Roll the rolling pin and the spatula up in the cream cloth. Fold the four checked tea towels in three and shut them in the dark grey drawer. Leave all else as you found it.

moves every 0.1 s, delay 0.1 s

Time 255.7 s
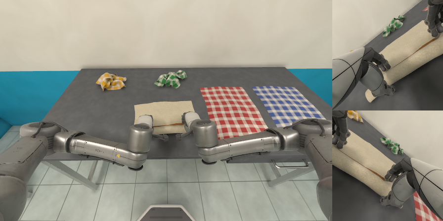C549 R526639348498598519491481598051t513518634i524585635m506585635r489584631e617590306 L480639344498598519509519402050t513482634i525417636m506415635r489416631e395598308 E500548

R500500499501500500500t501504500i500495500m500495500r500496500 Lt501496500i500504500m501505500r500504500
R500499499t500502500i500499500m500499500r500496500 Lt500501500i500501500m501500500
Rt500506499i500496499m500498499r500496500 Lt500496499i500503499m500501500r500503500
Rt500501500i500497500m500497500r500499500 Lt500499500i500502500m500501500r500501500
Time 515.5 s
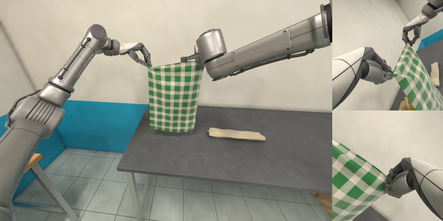C531 R541532417520579558498441581000t518549632i525560635m507558634r489555631e588486298 L478532424552581528429559461000t519449633i522440637m506445635r488448631e406552332 E506530

R504503524503500499500t502521490 L504502523501493499500t503475488
R504503524503499500500t502521490e491517517 L504503523502493499500t503474487
R503503522503499500500t502521490 L503503522502493499500t503474487
R504502521503499500500t502521490 L503502520502494499500t503474487
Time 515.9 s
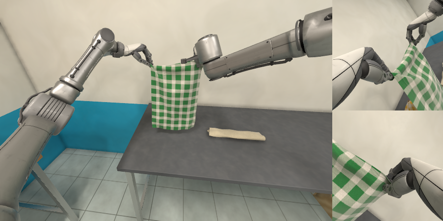C531 R542534428520577560498439579000t518549632i525560635m507558634r489555631e585493304 L479534435551579534434561456000t519449634i518439637m506447635r488448631e413551334 E506530

R504503518503500500500t502521490 L503503517502494498500t503474487
R503503516503500500500t502521490 L504504515502493498500t502477489i503521492m500506497
R502504512503499500500t502521490 L502503511501493499500t501485493i504516494m500503498
R502503508503499500500t502521490 L501503507501494499500t501489496i504514496m500502499
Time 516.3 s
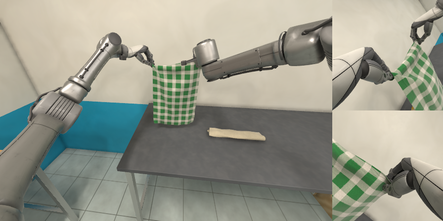C531 R543536436521575563497436577000t518549632i525560635m507558634r489555631e582499309 L480536444549577540440563451000t519449634i520439637m506447635r488448631e418550336 E506530

R502503504t502521490 L502503503501496499500t501490496
R501503502t502521490 L502504501t501489496
R500504501501500500500t502521490 L501504501501499500500t501489496
R501505500t502521490e495507505 L501504500t501489496
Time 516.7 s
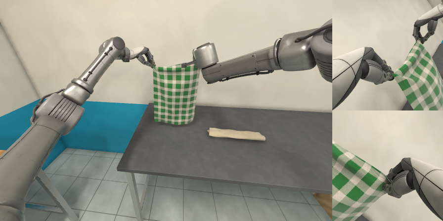C531 R543538439520574565496435576000t518549632i525560635m507558634r489555631e582503311 L480538446548577542443564449000t518450634i526440637m506447635r488448631e419552336 E506530

R501505500t502521490 L500505499t501489496
R500505499t502521490 L500505498t501489496
R501506497t502521490 L500506496t501489496i497513495e500502501
R501507494t502521490 L501507494500501500500t501489496e498502500
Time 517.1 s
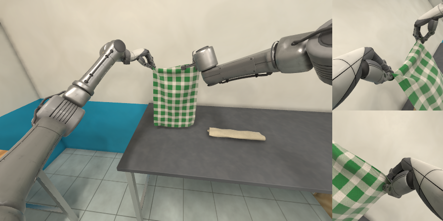C531 R543540439520573565496434575000t518549632i525560635m507558634r489555631e582504312 L480540447548576543443565449000t518450634i526440637m506447635r488448631e419553336 E506530

R500508491t502521490 L500508491t501489495
R499509488t502521490 L499509488t501489495
R500510487t502521490 L499510486500501500500t501489495
R500511486t502521490 L499510485t501489496
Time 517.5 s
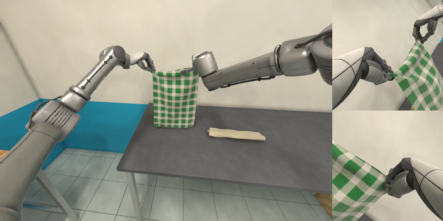C531 R543545436520573565496434575000t518549632i525560635m507558634r489555631e584504312 L480545443548576543443564449000t518450634i525440637m506447635r488448631e415557335 E506530

R500512485t502521490 L500511484500502500500t501489496
R499513483t502521490e504502500 L499513483499503501500t501488496
R499515481t502521490e505501499 L498515481499503502500t501489496
R499515479t502521490 L498515479499503501500t501487495i497514495m500503498
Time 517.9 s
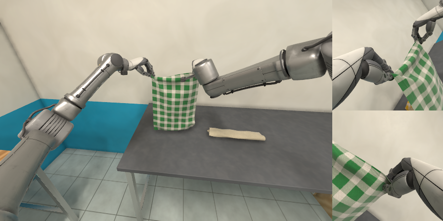C531 R542550430520573565496434575000t518549632i525560635m507558634r489555631e588504310 L479551437549577541441564451000t518450634i526440637m506447635r488448631e409563332 E506530

R499516478t502521490 L498515479499503501500t501485494i497516494m500504498
R499517478t502521490 L499516478498504501500t502482492i497517493m500505497
R498518478499500500500t502521490 L499517478498504501500t502479491i496519493m500506497
R498519478498500500500t502521490e502502500 L498518478499504502500t502477489i495520492m500507497
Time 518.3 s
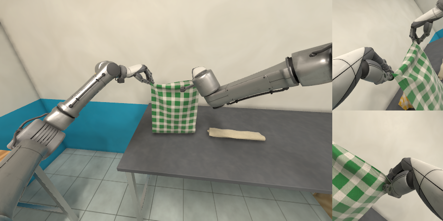C531 R541558421520573565496434575000t518549632i525560635m507558634r489555631e592505309 L478558428550579537437562453000t519450634i527440637m506446635r488448631e402570328 E506530

R498519478497501501500t502521490 L498519477499505502500t503474487i495521491m500508496
R498519477497501501500t502521490 L498519476499505502500t502477489i496519492m499507496
R499520476t502521490 L498520476499505502500t503474487i495520491m499508496
R499520476498500500500t502521490e503504501 L499521476498505501500t503474487
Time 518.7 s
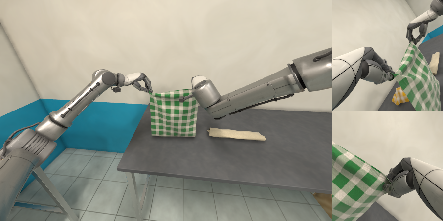C531 R540567411520575563497436577000t518549632i525560635m507558634r489555631e594505309 L477567419549580533433560456000t519449634i528442637m506446635r488448631e395576323 E506530

R499521476497500500500t502521490e500503502 L499521476498504501500t503474487
R498521475497501500500t502521490 L498520476499504502500t503474487i491516493
R498522475497501500500t502521490 L498520476499505502500t503474487
R498521476497501500500t502521490 L498520476499505502500t503474487
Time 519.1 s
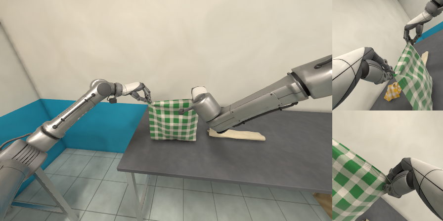C531 R539576401520577560498439579000t518549632i525560635m507558634r489555631e595507309 L476576409550582529429557460000t519449634i528443636m506446635r488448631e389582318 E506530

R498520477t502521490e499507504 L498520476498504502500t503474488i494518492
R498520477497500500500t502521490e498506504 L499520477498504502500t503474487
R498520477497500501500t502521490e499507504 L499520477499504502500t503474487i497520491
R499519477497501501500t502521490e499508504 L498519477499504502500t503474487
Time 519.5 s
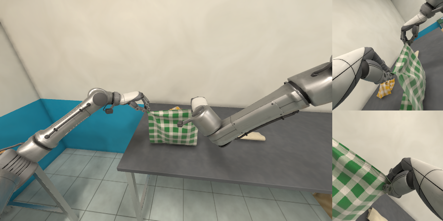C531 R538586391520580557498442582000t518549632i525560635m507559634r489555631e596510310 L475586399549584524425555463000t518450634i520440637m506447635r488448631e384586312 E506530

R499520477496501500500t502521490e497509505 L498519476499504502500t503474487
R498521476496501500500t502521490e498509505 L499520475499503502500t503474487
R498521475496501500500t502521490e498510506 L499521475499503502500t503474487
R498521475496501500500t502521490e503518507 L498521475499503503500t503474487
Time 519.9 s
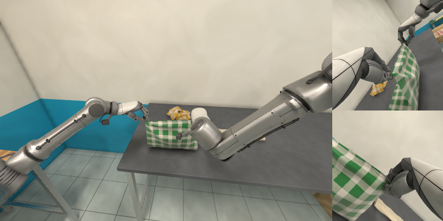C531 R537595381520583553500446584000t518549632i525560635m507559634r489555631e595512312 L474595389548585521422552466000t518450634i520439637m506447635r488448631e380590306 E506530

R498521475497501501500t502521490e507524507 L498521475499503503500t503474487
R499522476497500501500t502521490e505522506 L499521475498503502500t503474487
R499520477496500500500t502521490 L499520476498504502500t503474487
R498519477496501500500t502521490 L499519477499504502500t503474487
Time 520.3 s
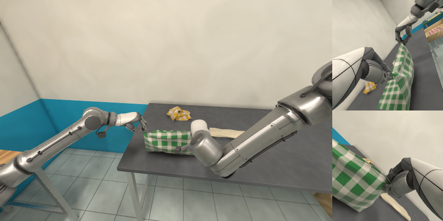C531 R536604371520585548500451587000t518549632i525560635m507559634r489555631e597521315 L473604378546587518419549468000t518450634i520439637m506447635r488448631e375593299 E506530

R498518478497501501500t502521490 L499518478499503503500t503476489i501521492m500506496
R499517480496501501500t502521490 L499516480499503503500t502480491i502518493m500505497
R500515483496501500500t502521490e496508504 L500514482499503502500t502482492
R499513484496501500500t502521490e495506504 L500513484499503502500t501489496i500514495m499503498
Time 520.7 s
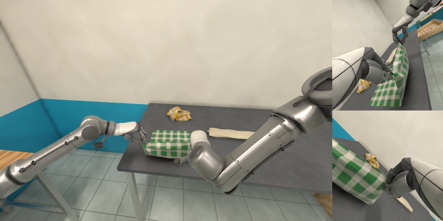C531 R535612362520588543502456590000t518549632i525560635m507559634r489555631e596526317 L472612369543589515416546472000t519449634i524440637m507446635r488448631e372596293 E506530

R499510487496500500500t502521490e498505502 L499510487499503502500t501489496i498512496
R500508490497500500500t502521490e499504502 L499508490499503502500t501489496
R501504494498501500500t502521490 L500504494499502502500t501489495
R500501497t502521490 L501500497t501489495
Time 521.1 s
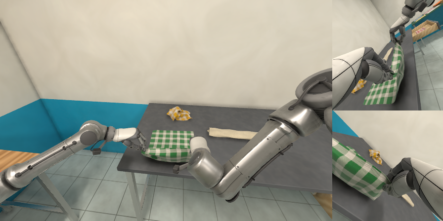C531 R535617357521590539502460592000t518549632i525560635m507559634r489555631e595529318 L472617365541590512413543475000t518450634i526441637m506446635r488448631e371597291 E506530

Rt502521490 Lt501488495
R501499499t502521490 Lt501488496
Rt502521490 Lt501488496
Rt502521490 Lt501488496
Rt502521490 Lt501488496
Rt502521490 L502499500t501488495
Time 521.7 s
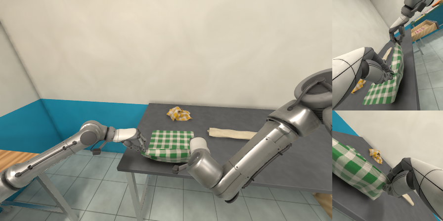C531 R535617357521590538503460592000t518549632i525560635m507559634r489555631e594529318 L472617364541591511413542475000t518450634i526441637m506446635r488448631e371596291 E506530

Rt502521490 Lt501488495
Rt502521490 Lt501489495
Rt502521490 Lt501488496
R501499499t502521490 Lt501488496
Rt502521490 Lt501488496
Rt502521490 Lt501488495
Rt502521490 Lt501488495 E499507
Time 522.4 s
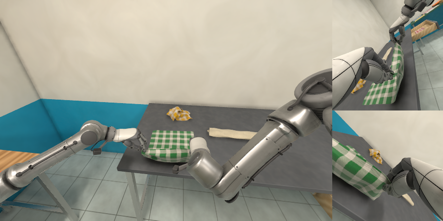C531 R535617357521590538503460592000t518549632i525560635m507559634r489555631e595529318 L472617365541591511413542475000t518450634i526441637m506446635r488448631e371596291 E506530

Rt502521490 Lt501488495 E495527
Rt502521490 Lt501488495 E491553
Rt502521490 Lt501488496 E489569
Rt502521490 Lt501488496 E490563
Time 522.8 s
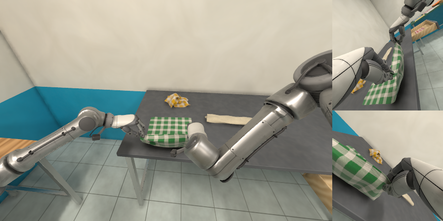C538 R532614359520590539501460592000t518549632i525560635m507559634r489555631e592526322 L469614365541591512414542473000t518450634i526441637m506446635r488448631e369594289 E505538

Rt502521490 Lt501488496
Rt502521490 Lt501488495
Rt502521490 Lt501488495
Rt502521490 Lt501489495
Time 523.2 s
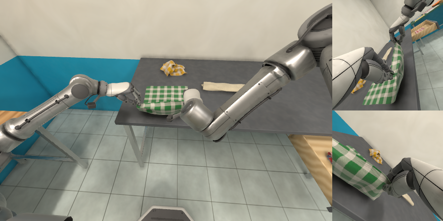C548 R528611362519590539498460592000t518549632i525560635m507559634r489555631e590523327 L465611366540591514414542470000t518450634i526441637m506446635r488448631e368590287 E503548

Rt502521490 Lt501488495
Rt502521490 Lt501488496
Rt502521490 Lt501488496
Rt502521490 Lt501488496
Rt502521490 Lt501488495
R502500500499500501500t502521490 Lt501488495
R502503502496500502500t502521490 L502502501500502501500t501488495
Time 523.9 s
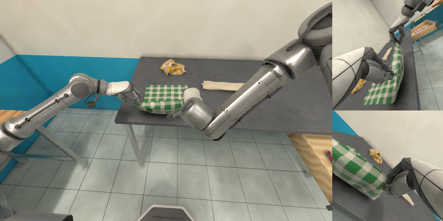C548 R528611362519590539498460592000t518549632i525560635m507559634r489555631e590523327 L465611366540591514415542470000t518450634i526441637m506446635r488448631e368590287 E503548

R502505504494501502500t502521490 L503505503500503502500t501488495
R503507506493501502500t502521490 L503507504499503503500t501488496
R503508508492501502500t502521490 L503508505499503503500t501488496
R502507509492501502500t502520490 L502507506500503502500t501488496
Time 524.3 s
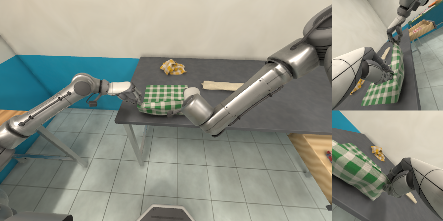C548 R528613364517593532500468595000t518549632i525560635m507559634r489555631e592523326 L465613367538592512412540473000t518450634i526441637m506446635r488448631e369590290 E503548

R502505510492501502500t502520490 L502506507500503502500t501488495
R502503512492501503500t502520490e503495497 L502504510500504502500t501488495
R502502516492501503500t502520490e501494498 L502503513499504502500t501489495
R503502519491501502500t502520490 L502502516499504502500t501488495
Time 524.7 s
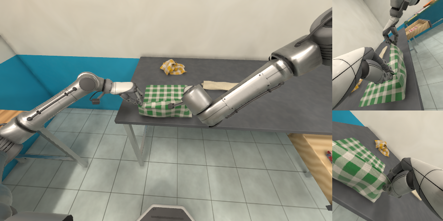C548 R529616369514597520502480598000t518549632i525560635m507559634r489555631e594521325 L465616371536593509410537477000t518450634i526441637m506446635r488448631e373591294 E503548

R503502521491501502500t502520490 L502502518500505502500t501488496
R502502521491502502500t502520490 L502502518500505502500t501488496
R502503521492501502500t502520490 L502503518500504502500t501488496
R502505521491501502500t502520490e492500503 L502506518500504502500t501488495
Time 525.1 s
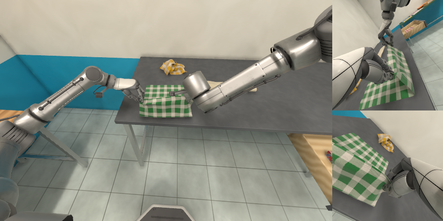C548 R529618377512599506505494600000t518549632i525560635m507559634r489555631e593520324 L466618379535594506408535483000t518450634i526441637m506446635r488448631e378590301 E503548

R503508522490501503500t502520490e490502504 L502508517500505502500t501488495
R503510522490501503500t502520490e487505506 L502510518501505503500t501488495
R503512521490501502500t502520490 L502511517501504503500t501488495
R503512519490501502500t502520490 L502512515500504503500t501488495
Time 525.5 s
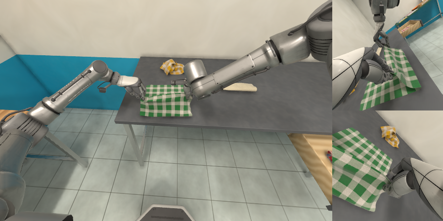C549 R530622386508599490506509599000t519549632i525560635m507559634r489555631e589520326 L466622387532595503406532490000t518450634i526441637m506446635r488448631e386589309 E503548

R502513517491501502500t502520490 L502513513500504503500t501488495
R502513514493501502500t502520491 L502514512500503502500t501488496
R501515512495500501500t502520491 L501515511500503502500t501488496
R502516511495500501500t502520490 L501516510t501488495
